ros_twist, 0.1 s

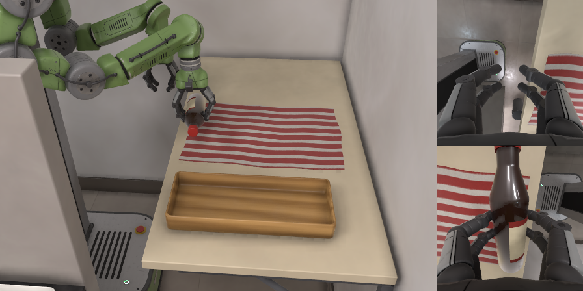R 408 4 902, 5 -12 -99, -100 -6 -5, 49, tips 18 -33 146, 18 32 146, -18 32 146, -18 -33 146. L 276 206 884, 1 0 -100, 100 0 1, 29, tips 18 23 147, 18 -23 147, -18 -23 147, -18 23 147. Base. Camera 558 -1140 1655, -6 80 -60, 100 6 -1

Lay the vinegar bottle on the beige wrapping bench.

right_twist: {linear: {x: -0.011, y: 0.036, z: -0.010}, angular: {x: 0.35, y: 0.10, z: -0.15}}
right_gripper: {position: 0.034}
right_thumb: {thumb_x: 0.000, thumb_y: 0.000, thumb_z: 0.000}
right_index: {index_x: 0.000, index_y: 0.000, index_z: 0.000}
right_middle: {middle_x: 0.000, middle_y: 0.000, middle_z: 0.000}
right_ring: {ring_x: 0.000, ring_y: 0.000, ring_z: 0.000}
left_twist: {linear: {x: 0.000, y: 0.000, z: 0.000}, angular: {x: 0.00, y: 0.00, z: 0.00}}
left_gripper: {position: 0.030}
left_thumb: {thumb_x: 0.000, thumb_y: 0.000, thumb_z: 0.000}
left_index: {index_x: 0.000, index_y: 0.000, index_z: 0.000}
left_middle: {middle_x: 0.000, middle_y: 0.000, middle_z: 0.000}
left_ring: {ring_x: 0.000, ring_y: 0.000, ring_z: 0.000}
cmd_vel: {linear: {x: 0.000, y: 0.000}, angular: {z: 0.00}}
